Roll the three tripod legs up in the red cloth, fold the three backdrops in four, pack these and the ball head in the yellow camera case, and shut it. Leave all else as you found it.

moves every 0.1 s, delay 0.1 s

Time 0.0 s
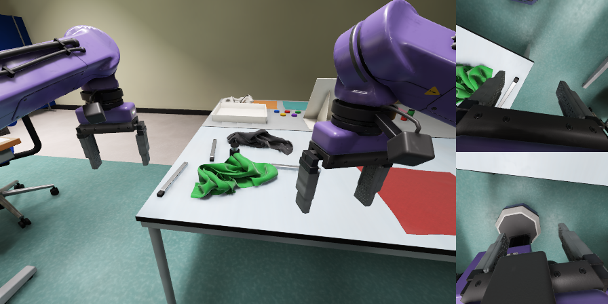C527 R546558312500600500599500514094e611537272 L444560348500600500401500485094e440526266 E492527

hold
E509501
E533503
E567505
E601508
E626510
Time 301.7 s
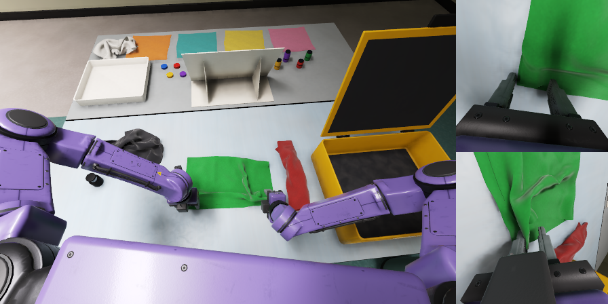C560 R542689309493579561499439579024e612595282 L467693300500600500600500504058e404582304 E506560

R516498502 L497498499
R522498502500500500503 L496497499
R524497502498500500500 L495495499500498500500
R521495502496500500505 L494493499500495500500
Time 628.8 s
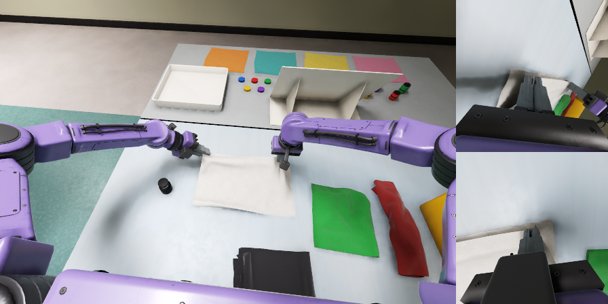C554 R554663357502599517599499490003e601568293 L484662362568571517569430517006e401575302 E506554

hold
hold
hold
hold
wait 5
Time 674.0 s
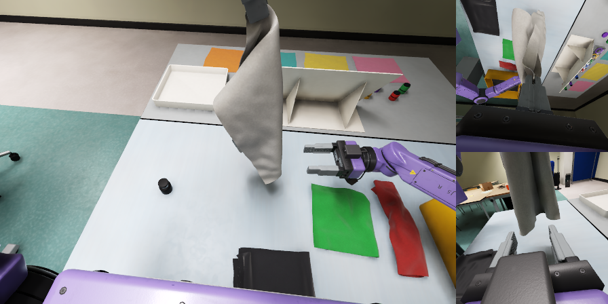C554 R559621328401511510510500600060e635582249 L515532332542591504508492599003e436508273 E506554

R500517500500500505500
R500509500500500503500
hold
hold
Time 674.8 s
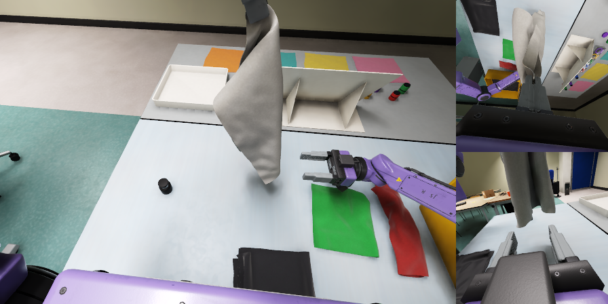C554 R559628328401504510510500599060e634586252 L516532332542591504509492599003e437508273 E506554

hold
hold
hold
hold
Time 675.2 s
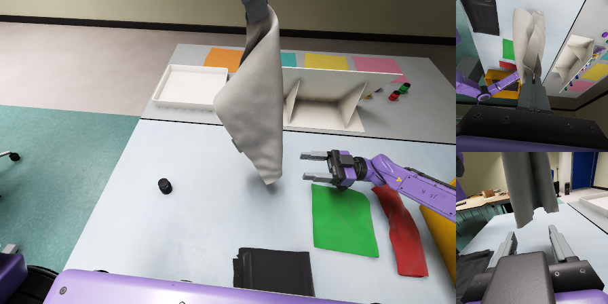C554 R559628328401504510510500599060e634586252 L516532332542591504509492599003e436508273 E506554

hold
hold
hold
hold
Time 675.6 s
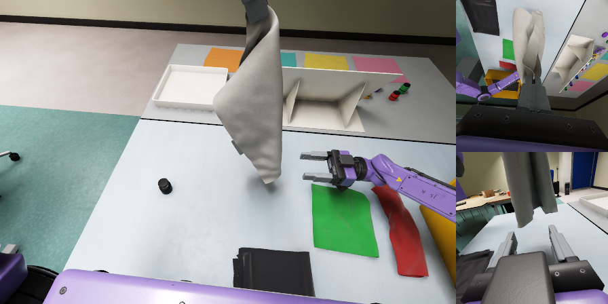C554 R559628328401504510510500599060e634586252 L516532332542591504509492599003e436508273 E506554

hold
hold
hold
hold
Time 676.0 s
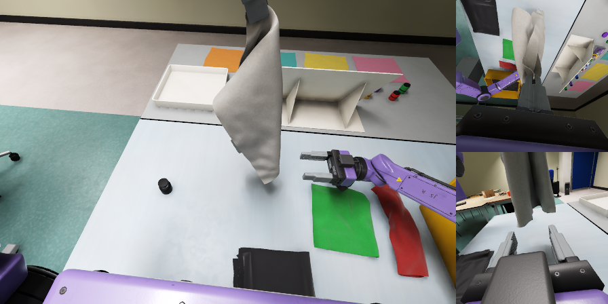C554 R559628328401504510510500599060e634586252 L516532332542591504509492599003e436508273 E506554

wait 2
L499499499500499500500
L499499499499498500500
R499500499 L499499499499496500500
L500500499498495500500
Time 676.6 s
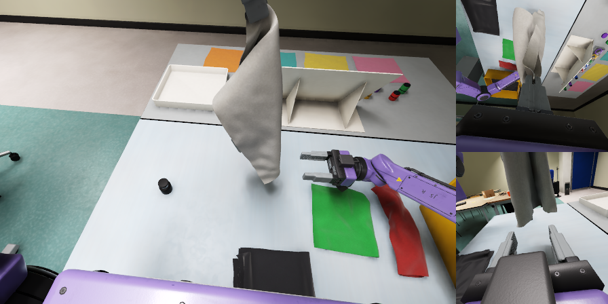C554 R559628328401504510510500599060e634586252 L515532332542591504507493599003e436508273 E506554

R498500499500501500500 L500500498498493500500
R498500499500501501497 L500500497497491501500
R497500499 L499499496496488501500
R497500499500501501500 L499499496495486502500e501498496
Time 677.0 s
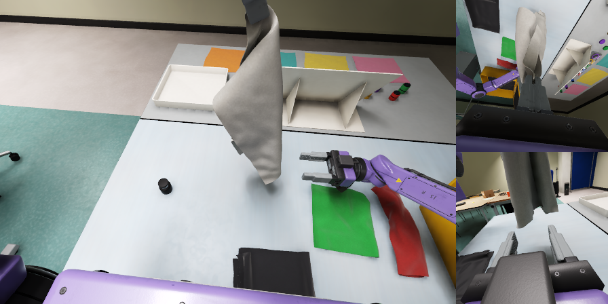C554 R558628328401503511511500599057e634586252 L515532331541591505499495600003e437508272 E506554

R497500499500501501500 L498499496495484502500e499500499
R497500499500502501500 L499499495495484502500e497501501
R496500498 L498499495495483502500e497502502
R496499498501502501500 L499499495494483502500e497501502
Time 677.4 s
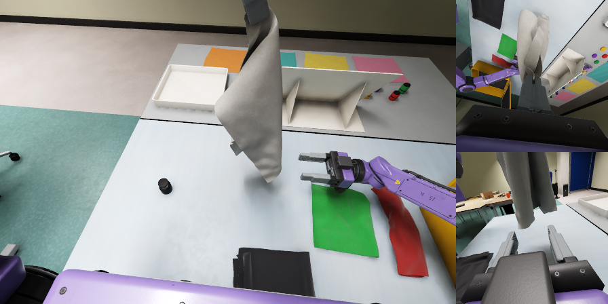C554 R557629328401502512512500599057e634586251 L515532330538592506482501598003e437507271 E506554

R496499498 L499499495494482502500e498502503
R496500499500501502497 L499499495494482502500e499501502
R496500499500501502497 L499500495494482502500
R496500499 L498499494494483502500e501500499
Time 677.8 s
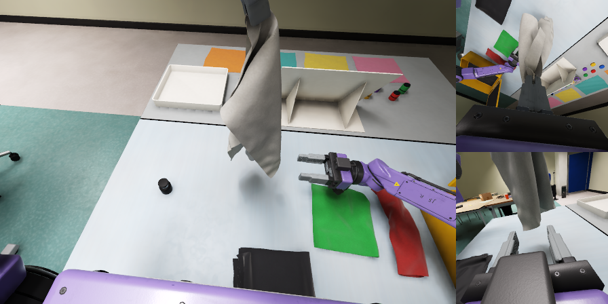C554 R556628327401501514514500599054e634586251 L515532329535593507465506593003e436508272 E506554

R496500498500502501500 L499499494494483502500e500500501
R496500498 L499499494494483502500e499501503
R496500498500502501500 L499499495494482502500e501500501
R496500498 L499499495494482502500e502500500
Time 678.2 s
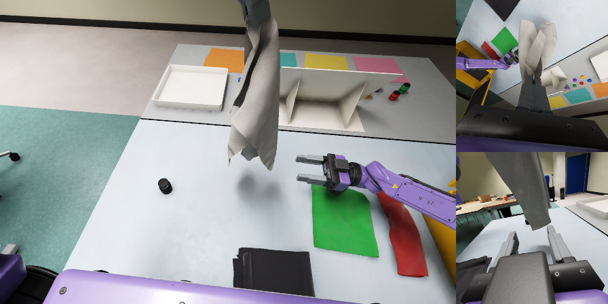C554 R555629327401500515515500599054e634587250 L514532327531595508447511584003e436508272 E506554

R496500498500502501500 L499499494494482502500e501501500
R496500498500502501497 L499499493494483502500e501502502
R496500498 L498499494494483502500e502500500
R496500499501501501500 L498499494494483502500e503499497
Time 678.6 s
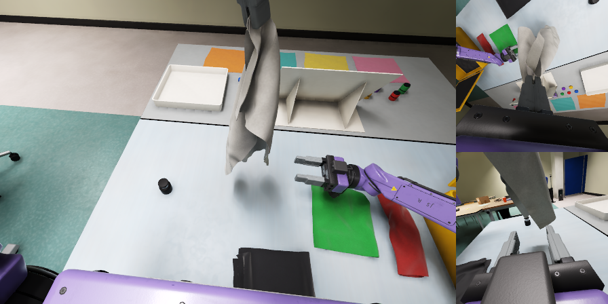C554 R553629326402498517517500598051e634587250 L514531325527596507429515569003e437508272 E506554

R496500499501501501500 L499500494495482502500e503499497
R495501498501501502500 L499500494495482502500e501500499
R495501498500502502500 L499499494497482501500e499501501
R495500498 L499499495498482501500e497501501
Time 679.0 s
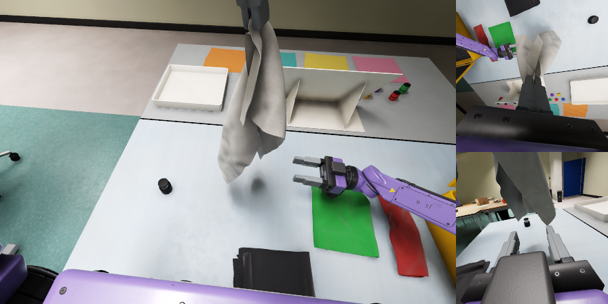C554 R552629326402497519519500598051e634587249 L514531323524597506417517552003e438507272 E506554

R496500498500502501500 L499499495499481501500e496501501
R496500498500502501500 L499499495499481501500e497500501
R496500498500502501500 L499499495499481501500e497500501
R495500498500502501497 L499499495499482500500e498501501
